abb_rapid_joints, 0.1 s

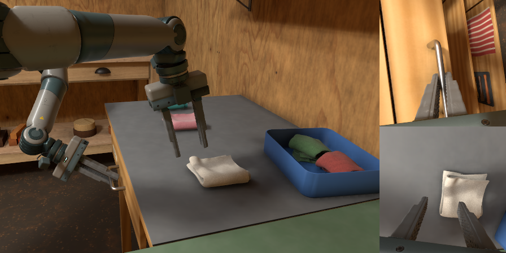R joints 102 33 -103 69 -87 76 -54, 802 -282 891, 24 0 -97, 97 0 24, 58. L joints 82 13 -126 112 2 -77 37, 644 -29 687, 83 -24 -50, -51 0 -86, 12. Torso joints 567. Base. Camera 565 -939 1203, 31 88 -35, 95 -32 3
T_ROB_R: MoveAbsJ [101.9,33.1,-102.9,69.3,-86.8,76.3,-53.8], vmax, fine, tool0;
T_ROB_R: g_MoveTo 57.7;
T_ROB_L: MoveAbsJ [81.8,13.1,-126.2,112.1,2.3,-77.1,36.9], vmax, fine, tool0;
T_ROB_L: g_MoveTo 11.7;
Set_torso [566.7];
Set_base [0.0,0.0,0.0];

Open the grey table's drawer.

T_ROB_R: MoveAbsJ [102.0,33.2,-102.9,69.4,-86.8,76.3,-53.7], vmax, fine, tool0;
T_ROB_L: MoveAbsJ [80.8,12.6,-126.9,117.0,1.5,-82.7,37.4], vmax, fine, tool0;
T_ROB_L: g_MoveTo 0.0;
Set_base [0.2,-0.1,0.0];
